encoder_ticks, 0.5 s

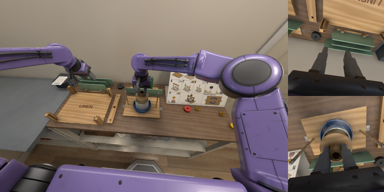R joints 122 0 58 76 -23 -86 84, 506 48 158, 0 0 -100, -1 100 0, 29. L joints 166 40 5 105 -39 -51 33, 554 369 224, 42 0 -91, 0 100 0, 40. Torso joints 753. Base. Camera 126 6 604, 63 5 -78, 8 -100 0
3441,2045,2704,2910,1782,1072,3004,29,3936,2499,2105,3244,1607,1466,2423,40,753,0,0,2048

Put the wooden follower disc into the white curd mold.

3437,2045,2700,2913,1775,1082,3002,20,3936,2499,2105,3244,1607,1466,2423,40,753,0,0,2048
